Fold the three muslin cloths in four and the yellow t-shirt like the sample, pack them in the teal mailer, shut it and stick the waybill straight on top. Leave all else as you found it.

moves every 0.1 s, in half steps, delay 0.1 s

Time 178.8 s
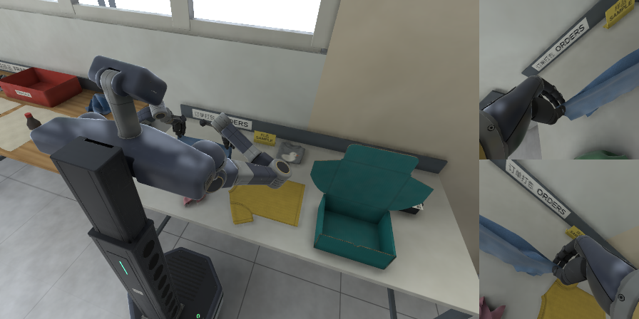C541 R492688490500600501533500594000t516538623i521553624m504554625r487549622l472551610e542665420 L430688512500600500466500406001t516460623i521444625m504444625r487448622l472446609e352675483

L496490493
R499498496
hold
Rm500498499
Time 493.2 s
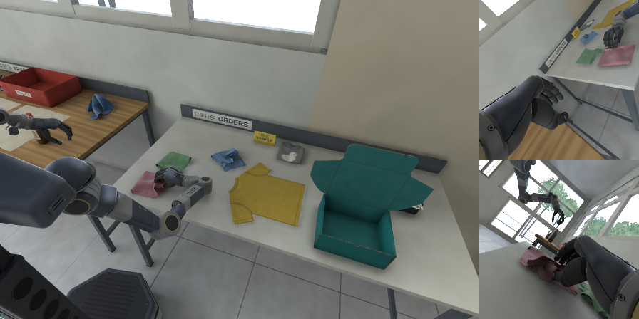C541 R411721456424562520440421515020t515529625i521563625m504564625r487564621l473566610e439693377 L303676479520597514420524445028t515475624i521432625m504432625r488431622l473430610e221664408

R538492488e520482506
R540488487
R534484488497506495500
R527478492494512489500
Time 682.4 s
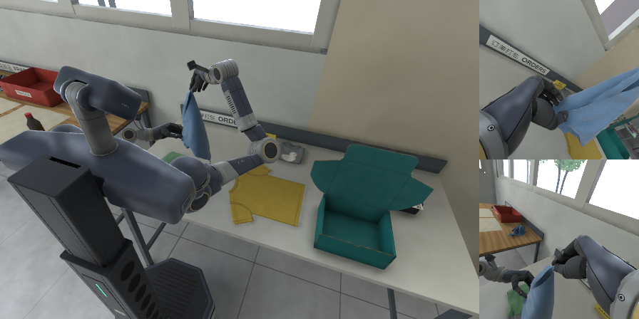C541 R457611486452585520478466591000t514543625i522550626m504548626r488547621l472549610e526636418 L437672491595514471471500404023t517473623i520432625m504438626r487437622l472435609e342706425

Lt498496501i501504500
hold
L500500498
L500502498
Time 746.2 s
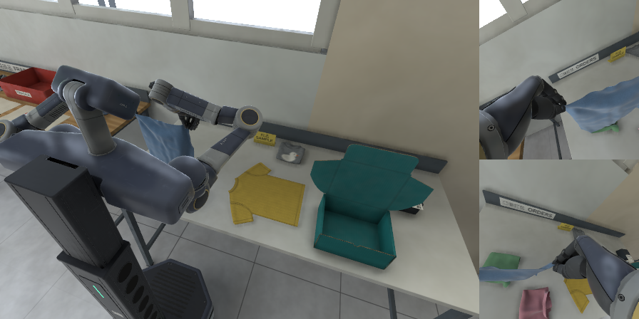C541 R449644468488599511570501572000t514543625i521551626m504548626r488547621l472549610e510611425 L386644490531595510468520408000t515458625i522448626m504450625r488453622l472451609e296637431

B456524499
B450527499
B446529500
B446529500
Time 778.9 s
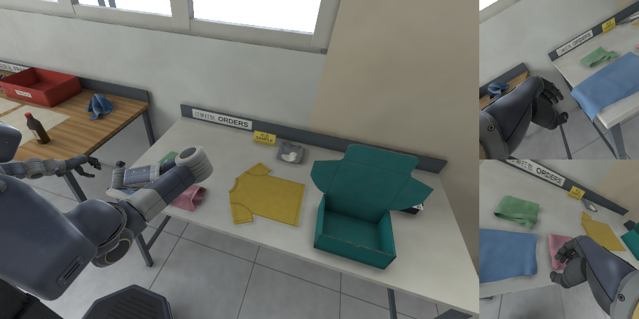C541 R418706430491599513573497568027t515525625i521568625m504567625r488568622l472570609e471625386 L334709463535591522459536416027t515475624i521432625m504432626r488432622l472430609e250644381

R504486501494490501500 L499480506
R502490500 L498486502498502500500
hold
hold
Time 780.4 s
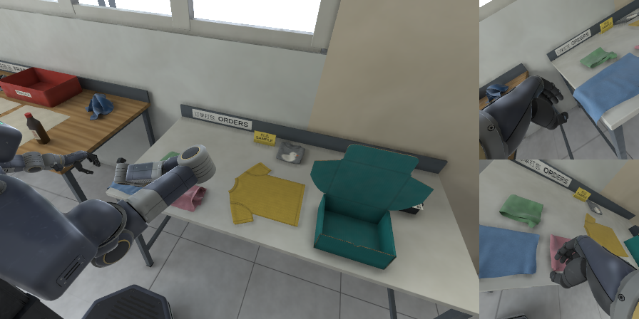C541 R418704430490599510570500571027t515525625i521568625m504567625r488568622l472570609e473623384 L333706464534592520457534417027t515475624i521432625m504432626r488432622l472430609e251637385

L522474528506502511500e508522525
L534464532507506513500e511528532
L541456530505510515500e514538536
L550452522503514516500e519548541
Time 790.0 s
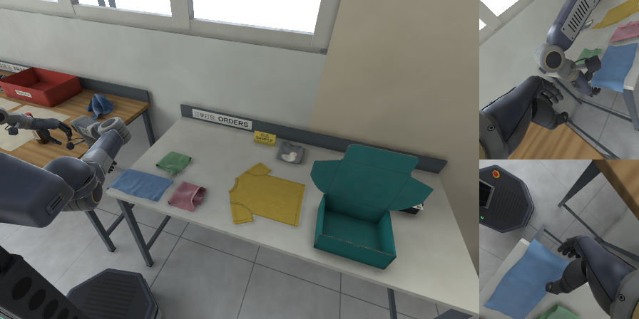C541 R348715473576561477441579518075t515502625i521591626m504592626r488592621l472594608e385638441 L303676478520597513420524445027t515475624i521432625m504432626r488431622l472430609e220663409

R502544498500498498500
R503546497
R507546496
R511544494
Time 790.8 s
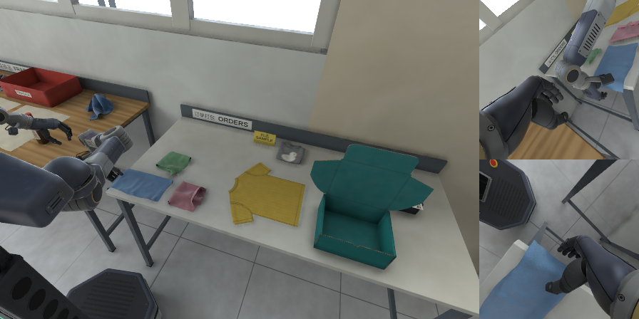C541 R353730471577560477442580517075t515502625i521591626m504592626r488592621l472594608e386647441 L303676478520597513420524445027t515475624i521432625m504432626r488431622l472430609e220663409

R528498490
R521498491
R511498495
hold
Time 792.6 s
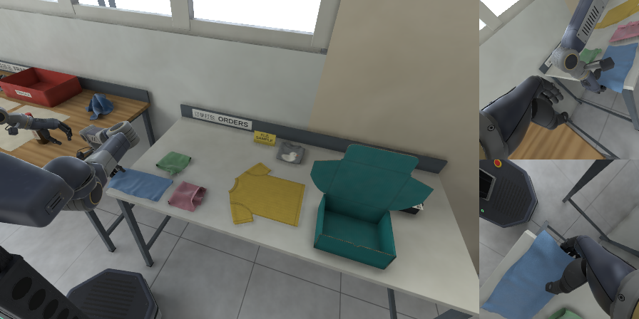C541 R357722470576560477442580517075t515502625i521591626m504592626r488592621l472594608e394641441 L303676478520597513420524445027t515475624i521432625m504432626r488431622l472430609e220663408

R500482498
R500486498
R500490498
hold
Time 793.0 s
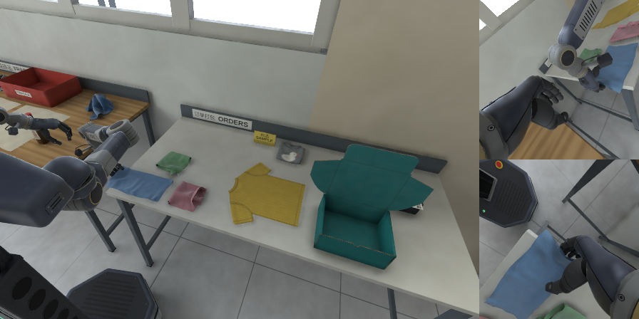C541 R357718470576560477442580517075t515502625i521591626m504592626r488592621l472594608e395639441 L303676478520597513420524445027t515475624i521432625m504432626r488431622l472430609e220663408

hold
hold
R502500500i500499500m500499500r500498500l500496501
R500502500t500508500i500491500m500490500r500490500l500486502
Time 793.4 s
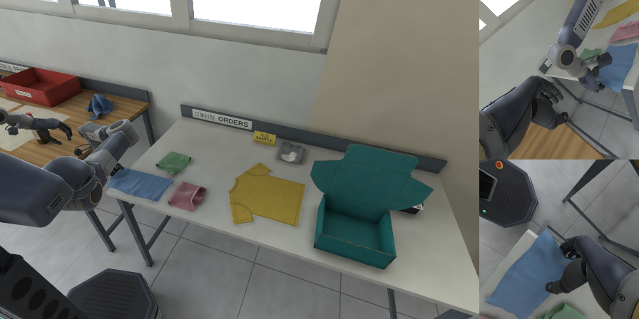C541 R357718470576560477442580517075t515502625i521591626m504592626r488592621l472593608e394639441 L303676478520597513420524445027t515475624i521432625m504432626r488431622l472430609e220663408

R500504498t500510500i500489500m500488500r500488500l500484501
R500504498t500510500i500489500m500488500r500488500l500487500
R500504498t500509500i500489500m500488500r500488500l500489500
R500504498t500509500i500488500m500488500r500488500l500489500e488498503
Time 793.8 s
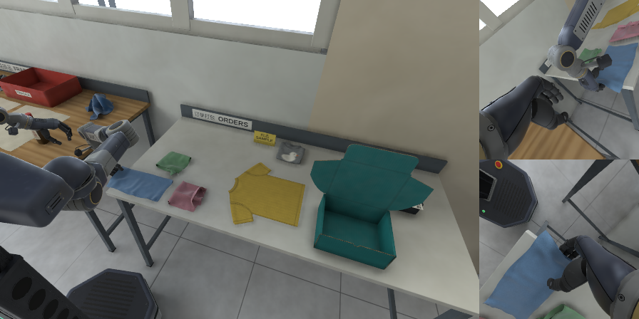C541 R356719470576560477442580517051t515513625i521578626m504578626r488578622l472575609e394640441 L303676478520597513420524445027t515475624i521432625m504432626r488431622l472430609e220663408

R500504498t500509500i500487500m500487500r500488500l500494500
R500504498t500510500m500494500r500493500l501495500
R498504498t500512500i500494500m500494500r500495500
R500504498t500503499i500497499m500498499r500493500l500494500
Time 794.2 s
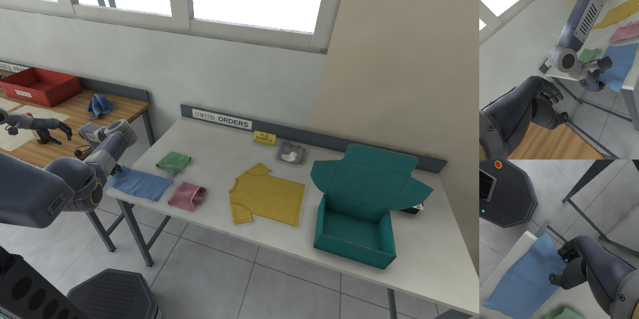C541 R355720470576560477442580517027t515524625i521566626m504567626r488566622l473567609e392640441 L303676478520597513420524445027t515475624i521432625m504432626r488431622l472430609e220664409

R500504498t500507498i500493499m500494499r500491500l500493500
R500504498t500502499i500498499m500499499r500497500l500498500
R498504498t500508499i500497500m500499500r500497500l500498500
R498504498t501511498i500497499m500499500
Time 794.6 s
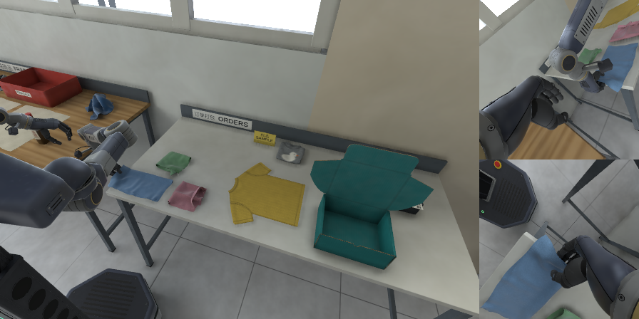C541 R355721471576560477442580517018t515530624i521561625m504563625r488560622l472562609e392641441 L303676478520597513420524445027t515475624i521432625m504432626r488431622l472430609e220664409

R500504498t500499500i500501500m500500501r500501500l500501500
R500504498t499497501i500503500r500505500l500504500
R500504498t499494502i500504501m500501500r500505500
R500504498
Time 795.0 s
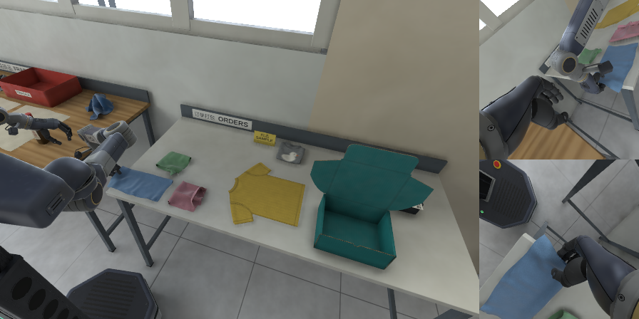C541 R354722471576560477442580517016t515531624i521562625m504563626r488562622l472564609e391641441 L303676478520597513420524445027t515475624i521432625m504432626r488431622l472430609e220664409

R500504500
R500504500
R500502498
hold
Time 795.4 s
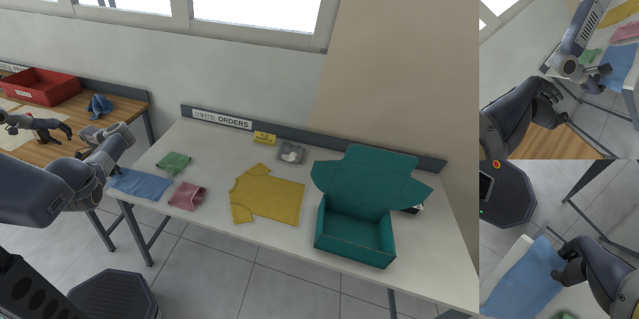C541 R354724471576560477442580517019t515530625i521564625m504563625r488564622l472566609e390642441 L303676478520597513420524445027t515475624i521432625m504432626r488431622l472430609e220664409

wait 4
R502496498
hold
R502498498
hold
hold
R502500498t500506500i500495500m500495500r500495500l500495500
R500502498
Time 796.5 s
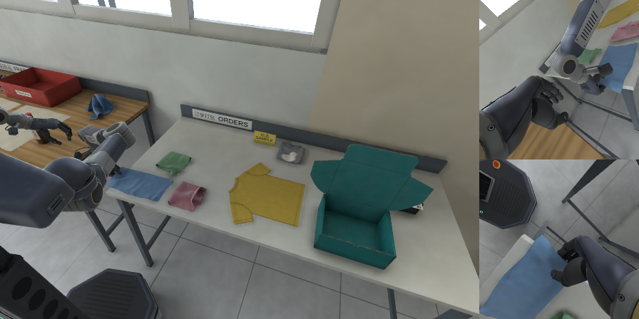C541 R354723471576560477442580517019t515530625i521564625m504563625r488564622l472566609e390642441 L303676478520597513420524445027t515475624i521432625m504432626r488431622l472430609e220664409

R500502498t500506500i500495500r500495500l500494500
R498502498t500505500i500495500m500495500r500494500l500494500
R498504498t500505500i500495500m500495500r500495500l500494500
R498504498t500505500i500495500m500495500r500494500l501494500
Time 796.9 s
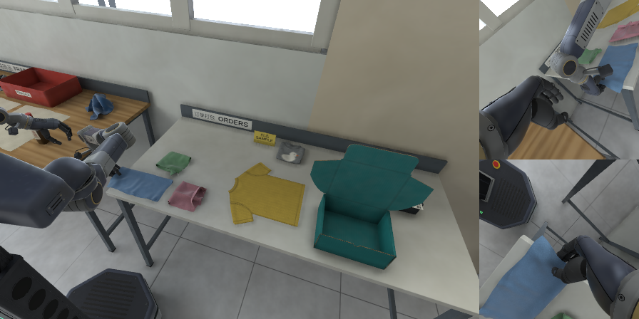C541 R353724471576560477442580517005t515537625i521557626m504557625r487557622l472558609e389643441 L303676478520597513420524445027t515475624i521432625m504432626r488431622l472430609e220664409

Rt500505500i500494500m500495500r500494500l501494500
R500502498t500506500i500494500m500495500r500494500l500494500
Rt500507500i500493499m500495500r500494500
Rt500506499i499493498m500494499
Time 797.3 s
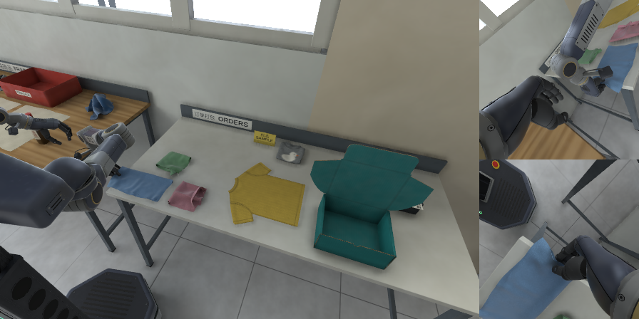C541 R353725471576560477442580517000t515539626i522553627m504553626r487550622l472551610e389643441 L303676478520597513420524445027t515475624i521432625m504432626r488431622l472430609e220664409

Rt501510497i499492497m500495498
Rt502516495i499490496m500494497
Rt502517495
hold
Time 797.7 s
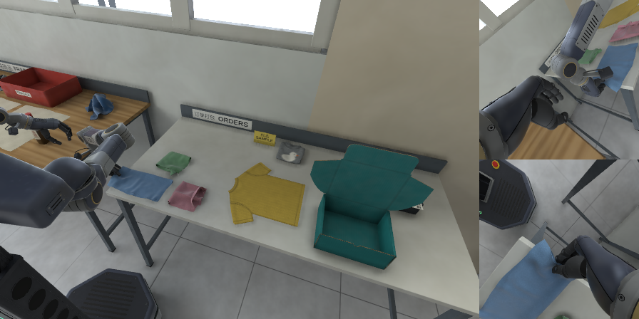C541 R353725471576560477442580517000t514539626i522551626m503551627r487547622l472549609e389643441 L303676478520597513420524445027t515475624i521432625m504432626r488431622l472430609e220664409

hold
Rm501494497
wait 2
R503492497500500502500
R505484497501500506500
R507476496505502511500
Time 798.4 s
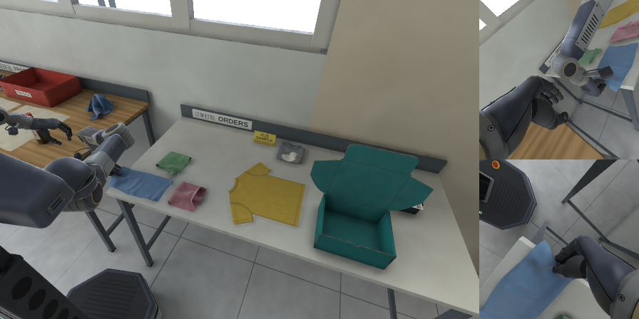C541 R353724471576561477442579517000t513539626i523551626m503552627r487547622l472549609e389643441 L303676478520597513420524445027t515475624i521432625m504432626r488431622l472430609e220664409

R509470496505502513500
R513466495506502517500
R517462494504502520500e556470492
R521462493504502520500e559474489
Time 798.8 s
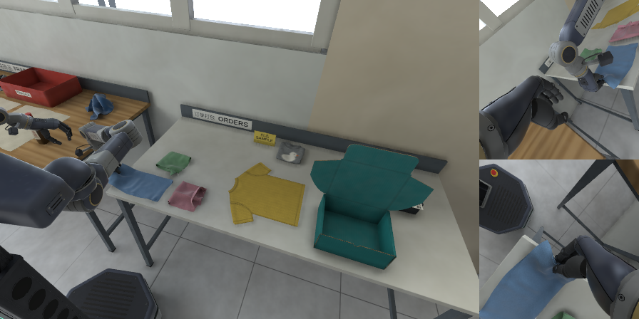C541 R354719471569569479434573520000t513539626i523551626m503552627r487547622l472549609e399639441 L303676478520597513420524445027t515475624i521432625m504432626r488431622l472430609e220664409

R523464491506500519500e566482484
R526466488506500519500e569484479
R526464490507500521500e568480475
R528470490504500520500e562490474
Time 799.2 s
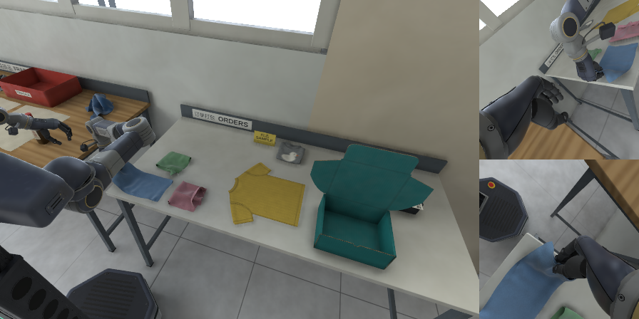C541 R359710469557580483423559524000t513539626i523551626m503552627r487547622l472549609e417632436 L303676478520597513420524445027t515475624i521432625m504432626r488431622l472430609e220663409

R528472490504500520500
R528474488506502519500
R528476488506502519500
R528478490506500519500
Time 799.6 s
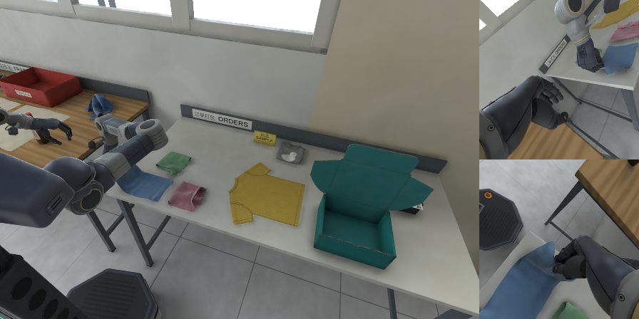C541 R364705467546588486416548527000t513539626i523551626m503552627r487547622l472549609e428631430 L303676478520597513420524445027t515475624i521432625m504432626r488431622l472430609e220663409

R528480490504500520500
R528482488505500521500
R526484488507500521500
R528488490506500519500e542514458
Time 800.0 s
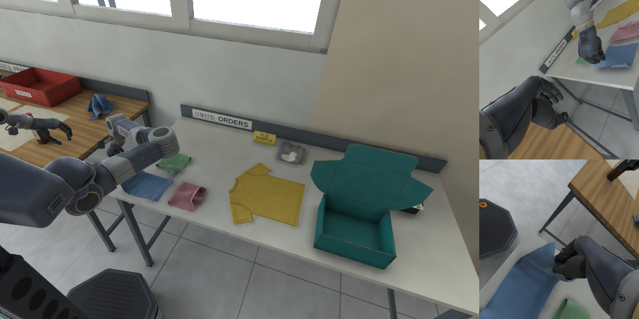C541 R370701465529595491409531529000t513539626i523551626m503552627r487547622l472549609e443635419 L303676478520597513420524445027t515475624i521432625m504432626r488431622l472430609e220663409

R528490490506500519500
R526492488506500519500
R526494488504500520500
R528496488504500520500
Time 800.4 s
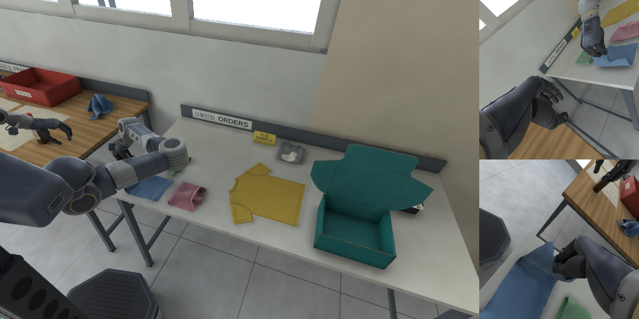C541 R375699464517598495406518530000t513539626i523551626m503551627r487547622l472549609e449638411 L303676478520597513420524445027t515475624i521432625m504432626r488431622l472430609e220663408

R528496490506500519500
R526496490506500519500
R526496488506500519500
R528498490506500519500e516538451
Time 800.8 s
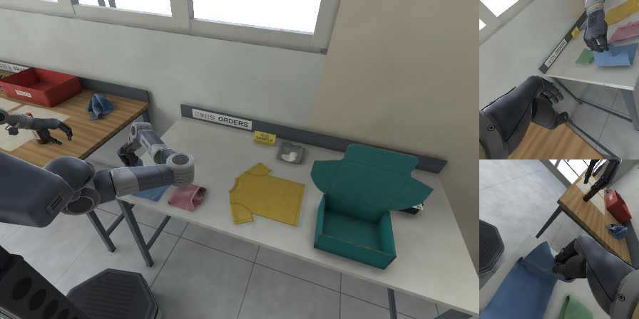C541 R380698462502600499405502530000t513539626i523551626m503551626r487547622l472549609e456646399 L303676478520597513420524445027t515475624i521432625m504432626r488431622l472430609e220663408

R528500490504500520500e514536452
R528500488505500521500e508538453
R528500488507500521500
R528504490506500519500
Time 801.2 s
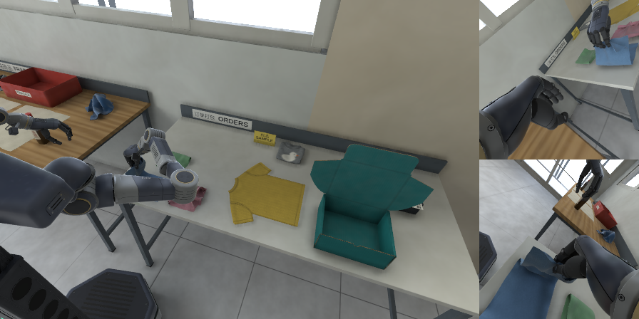C541 R386698460485599505406484530000t513539626i523551626m503551626r487547622l472549609e459657385 L303676478520597513420524445027t515475624i521432625m504432626r488431622l472430609e220663409

R528508488506500519500
R530510487506500519500
R530512487504500520500
R530514489504500520500
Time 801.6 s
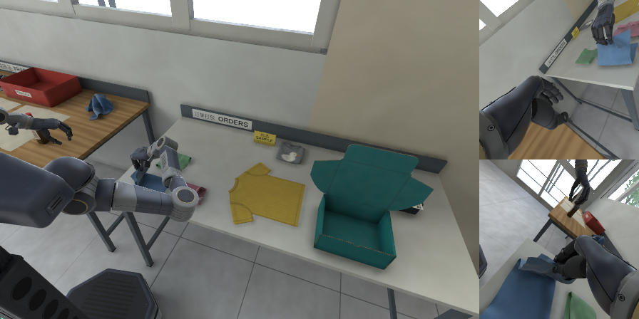C541 R392700458470595510409469529000t513539626i523551626m503551626r487547622l472549609e457667375 L303676478520597513420524445027t515475624i521432625m504432626r488431622l472430609e220663409

R530516489506500519500
R530518487506500519500e486532472
R530518487506500519500
R530520487506500519500
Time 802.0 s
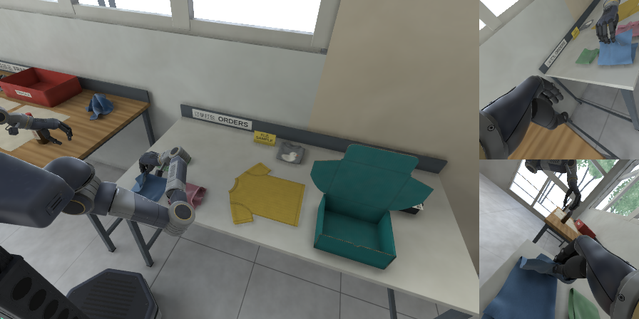C541 R398703456458590513414456527000t513539626i523551626m503551626r487547622l472549609e455673370 L303676478520597513420524445027t515475624i521432625m504432626r488431622l472430609e220663409

R530524487506498519500
R530528487504498520500
R528528488504500520500
R528530488506500517500
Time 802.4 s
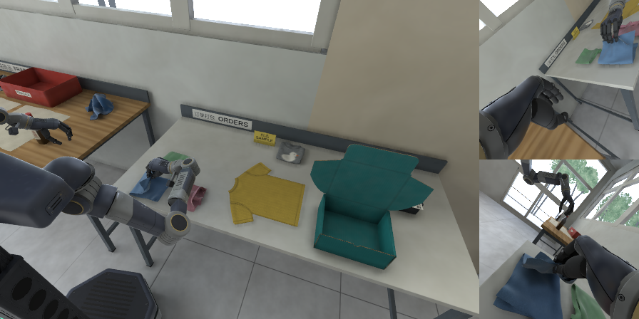C541 R405709453443580517423441524000t513539626i523551626m503551626r487547622l472549609e449682365 L303676478520597513420524445027t515475624i521432625m504432626r488431622l472430609e220663409

R528532490506500517500e486518501
R525530491506500517500e489514506
R519528492503500514500
R513522493502500510500
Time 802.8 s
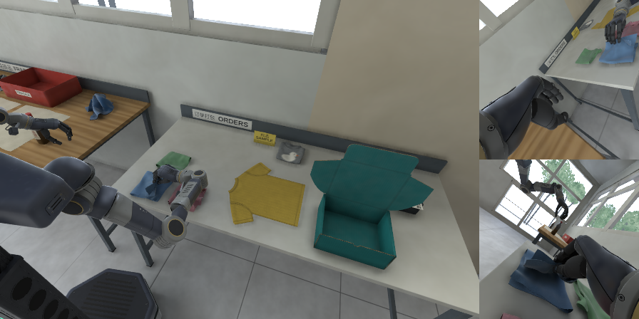C541 R410715451433571521432430521000t513539626i523551626m503551626r487547622l472549609e446686366 L303676478520597513420524445027t515475624i521432625m504432626r488431622l472430609e220663409

R509516496501500506500
R505508497
hold
hold
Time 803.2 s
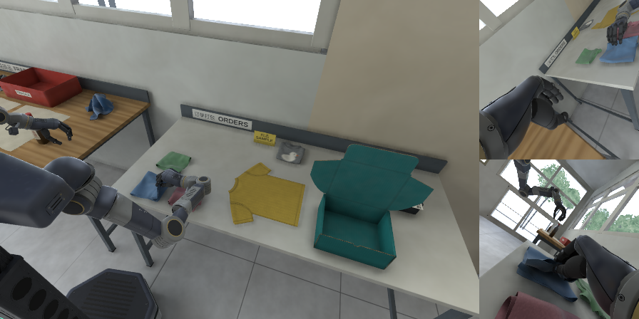C541 R412718451430568522435427521000t513539626i523551626m503551626r487547622l472549609e445687367 L303676478520597513420524445027t515475624i521432625m504432626r488431622l472430609e220663409

R500498498502500500500
hold
R500500498
R502502498
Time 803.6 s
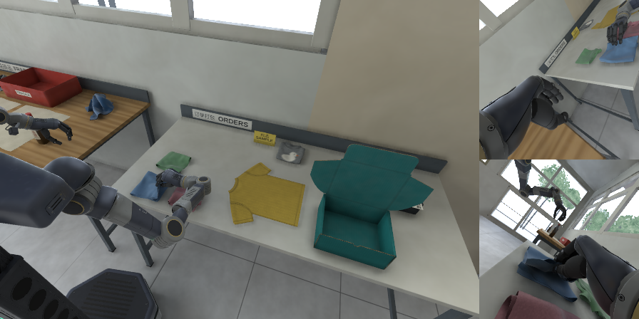C541 R412718451431568522435427520000t513539626i523551626m503551626r487547622l472549609e445687367 L303676478520597513420524445027t515475624i521432625m504432626r488431622l472430609e220663409

R503504497
R503506497
R503506497
R503504497
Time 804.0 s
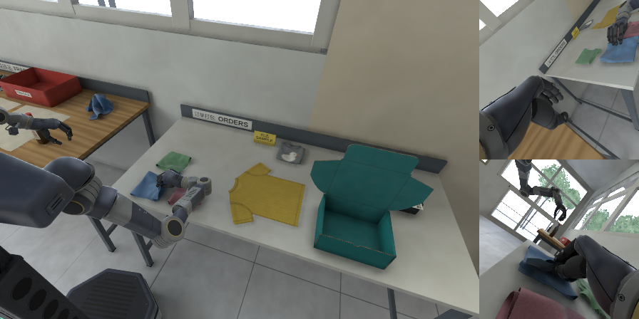C541 R413719450430568522435427520000t513539626i523551626m503551626r487547622l472549609e445688367 L303676478520597513420524445027t515475624i521432625m504432626r488431622l472430609e220663409

R503502497
hold
R500500498
hold
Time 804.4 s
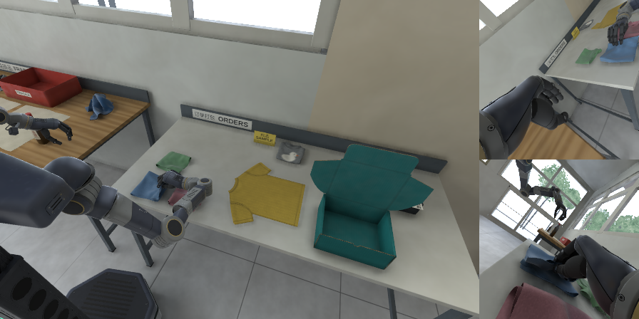C541 R413720450430568522435427520000t513539626i523551626m503551626r487547622l472549609e445688367 L303676478520597513420524445027t515475624i521432625m504432626r488431622l472430609e220663409

hold
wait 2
R498498498
hold
hold
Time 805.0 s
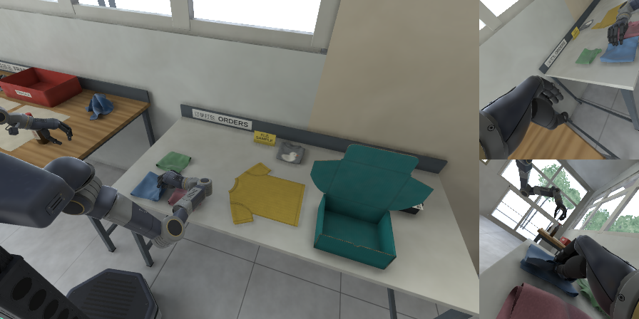C541 R413720450431568522435427520000t513539626i523551626m503551626r487547622l472549609e445688367 L303676478520597513420524445027t515475624i521432625m504432626r488431622l472430609e220663409

R500500498
hold
Ri498492497
Rt502509497i498497499m501499499r500505500l499504500
Rt502497498i499508500m500509499r500512500l499511501
Rt502489499i499514501m501511500r500515500l500517500
